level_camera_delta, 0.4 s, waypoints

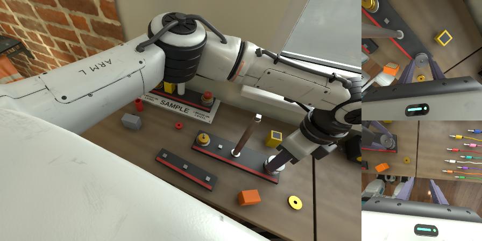R 377 345 -1, 0 100 0, 88 0 -47, 53. L 282 456 183, 0 100 0, 85 0 53, 47. Base. Head 28 54. Camera 514, 0 81 59, 100 0 0

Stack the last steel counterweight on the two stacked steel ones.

R501501501500500500500 L500515500500500500513 B500500500
